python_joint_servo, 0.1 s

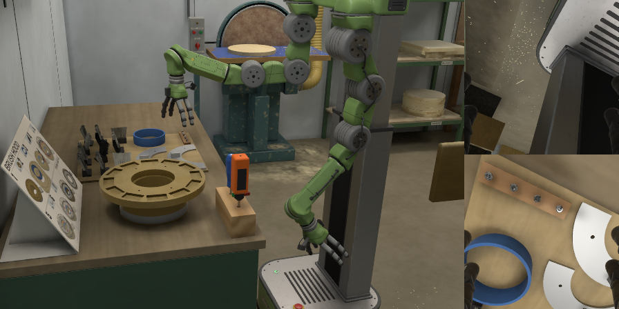R joints 11 2 71 37 126 141 -1, 547 -291 955, 0 0 -100, -42 91 0, 126, tips 18 -74 147, 18 74 147, -18 74 147, -18 -74 147. L joints 7 -29 27 49 148 93 -97, 87 215 556, -53 0 -85, 37 -90 -23, 126, tips 18 74 147, 18 -74 147, -18 -74 147, -18 74 147. Torso joints 736. Base. Camera 877 1629 1577, -26 -89 -37, -96 28 2
right.servo_j([0.200, 0.033, 1.238, 0.639, 2.194, 2.454, -0.013])
right.gripper.move(0.126)
right.move_thumb(0.018, -0.074, 0.147)
right.move_index(0.018, 0.074, 0.147)
right.move_middle(-0.018, 0.074, 0.147)
right.move_ring(-0.018, -0.074, 0.147)
left.servo_j([0.114, -0.513, 0.466, 0.854, 2.588, 1.631, -1.695])
left.gripper.move(0.126)
left.move_thumb(0.018, 0.074, 0.147)
left.move_index(0.018, -0.074, 0.147)
left.move_middle(-0.018, -0.074, 0.147)
left.move_ring(-0.018, 0.074, 0.147)
torso.move(0.736)
base.move(0.000, 0.000, 0.000)

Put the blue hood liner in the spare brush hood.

right.servo_j([0.194, 0.032, 1.240, 0.638, 2.190, 2.457, -0.010])
left.servo_j([0.124, -0.510, 0.465, 0.850, 2.585, 1.628, -1.703])
base.move(0.024, -0.050, 0.056)
